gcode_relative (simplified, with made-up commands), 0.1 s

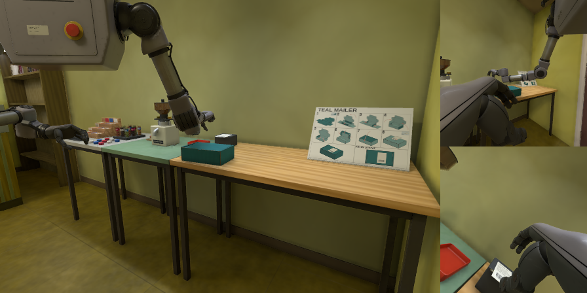R 602 -471 945, 60 -35 -72, 62 -36 69, 56, tips 15 11 124, 24 83 126, 5 82 125, -11 40 66, -27 38 59. L 214 121 933, -47 -64 -61, -48 76 -44, 48, tips 15 -16 124, 23 -79 125, 5 -78 125, -14 -79 122, -35 -79 109. Base. Camera -802 -338 1110, 97 -14 -21, -15 -99 -2

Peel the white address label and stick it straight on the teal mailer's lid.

T1 G91 G1 X0.0 Y0.0 Z0.0 A0.0 B0.0 C0.0 S56.1
T2 G91 G1 X0.0 Y0.0 Z0.0 A0.0 B0.0 C0.0 S48.1
M100 (base) 22.6 9.9 -2.1
